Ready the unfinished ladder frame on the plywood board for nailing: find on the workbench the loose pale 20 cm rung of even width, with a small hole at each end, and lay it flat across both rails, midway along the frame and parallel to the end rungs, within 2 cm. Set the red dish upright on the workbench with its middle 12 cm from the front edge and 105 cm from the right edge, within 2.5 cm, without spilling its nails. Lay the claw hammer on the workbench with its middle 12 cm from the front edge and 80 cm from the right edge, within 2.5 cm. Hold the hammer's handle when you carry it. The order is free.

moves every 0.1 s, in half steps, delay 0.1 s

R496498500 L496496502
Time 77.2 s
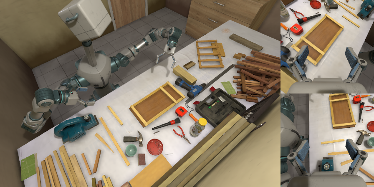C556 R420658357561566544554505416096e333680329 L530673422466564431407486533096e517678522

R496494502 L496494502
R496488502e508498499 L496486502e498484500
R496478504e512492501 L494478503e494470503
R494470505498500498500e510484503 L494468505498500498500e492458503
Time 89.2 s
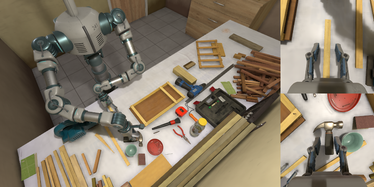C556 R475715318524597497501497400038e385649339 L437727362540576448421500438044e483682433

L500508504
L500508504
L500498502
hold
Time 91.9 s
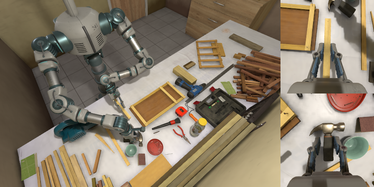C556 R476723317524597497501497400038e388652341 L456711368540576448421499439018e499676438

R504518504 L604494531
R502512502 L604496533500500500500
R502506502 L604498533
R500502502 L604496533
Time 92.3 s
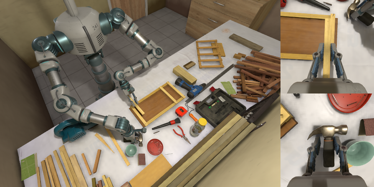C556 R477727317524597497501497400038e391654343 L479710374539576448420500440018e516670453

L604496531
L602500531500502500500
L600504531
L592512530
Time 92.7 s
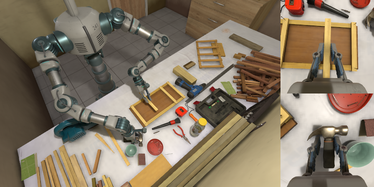C556 R478728317524597497501497400038e391654344 L502711381539576448420500440018e527660471

L579526523
L554536516
L525542509
L504538504500502498500
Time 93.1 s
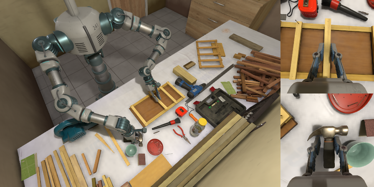C556 R478728317524597497501497400038e391654344 L517718385539576448420500440018e531655483

L496526500
L496512500
hold
hold
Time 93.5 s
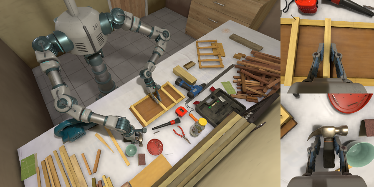C556 R478728317524597497501497400038e391654344 L517723385539576447419500441018e530657483

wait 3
R496496500 L496496498
hold
hold
R496496500
hold
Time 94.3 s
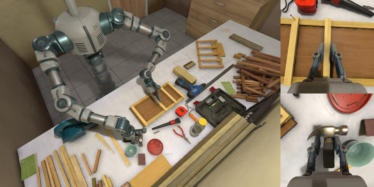C556 R477728317524597497501497400038e391654344 L517723385539576447419500441018e529657483

hold
L498500500
L498504500
L498506502
L498496500
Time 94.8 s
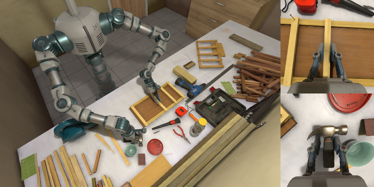C556 R477727317524597497501497400038e391654343 L517724385539576447419500441018e529657483

hold
hold
hold
hold
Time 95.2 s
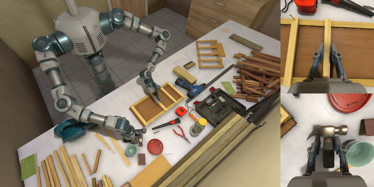C556 R477728317524597497501497400038e391654344 L517723385539576447419500441018e529657483

hold
R496496500500500500462 L496496502500500500512
hold
hold
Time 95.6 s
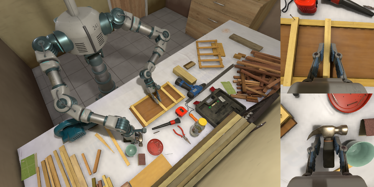C556 R477727317524597497501497400037e391654343 L517723385538576447419500441018e529657483

L498498500
R498498502
hold
R498494502 L498490500
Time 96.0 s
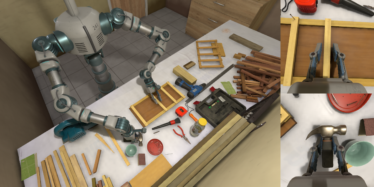C556 R477727317524597497501496400027e390654343 L517724385538576447419500441030e529657483

R498486504 L498478500
R496470504 L497460494
R493446509 L498438480498500500500
R486430520 L498432460496498502500
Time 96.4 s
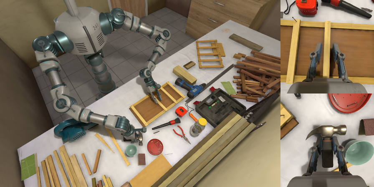C556 R477725317524597497502497400027e390653343 L517719384538576447419500441030e530656483

R472428541 L496448430496498504500
R458440561502498500500 L496470410494500505500
R450458574502496500500 L497484402494500505500
R445476583 L497494402494500505500
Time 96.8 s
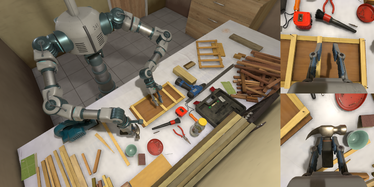C556 R472711326524597497502496400027e380649337 L517709371537575445420496440030e530654472

R441488587502496500500 L497498402492498505500
R441494587 L497500402492498505500
R441498587502496502500 L497498402492500505500
R446500591 L499500401492500505500
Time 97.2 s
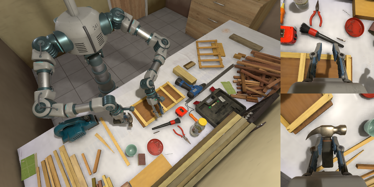C556 R461708344525597497504496400027e368650335 L517709348534574443421490440030e525657455

R454500594500496500500 L499504401492500505500
R467504598500496500500 L499510403492500505500
R479508601 L500518409492498505500
R493512601502498502500 L502528423494498503500
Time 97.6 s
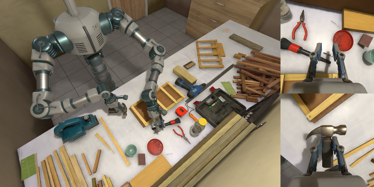C556 R451709363525597498507496400027e364654336 L517711326531573439421484440030e516657437

R507514600 L502538449496500500500
R514514593500498500500 L503540473496500500500
R521512582500498498500 L503532490
R522510568 L502518500
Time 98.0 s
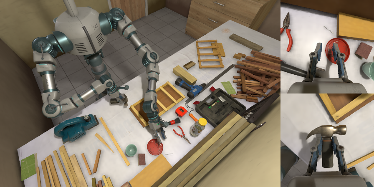C556 R452713384524597498508496400027e373662342 L517719313530572438422481440030e505658426

R518508554 L500508504
R513506541500498500500
R507502525
R504498514
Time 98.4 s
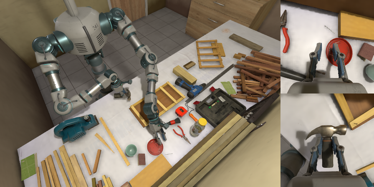C556 R456716396524597499509497400027e382666347 L518722313530572437422481440030e503659424

R501496506 L498496502
hold
R498496502
hold
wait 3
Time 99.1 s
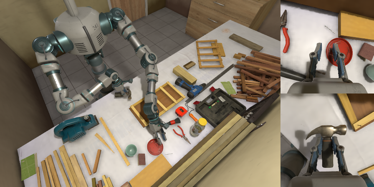C556 R457717398524597499509497400027e383667348 L518722313530572437422481440030e503659425

L498496504
hold
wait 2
L496498502500500500488
L496502500
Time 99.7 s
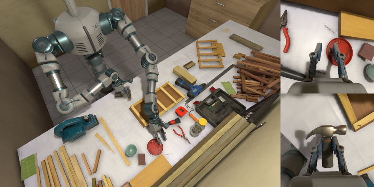C556 R457717398524597499509497400027e383667348 L518722313530572437422480440030e503659425

L494506499500502500500
L494506499
L496506502
L498506502
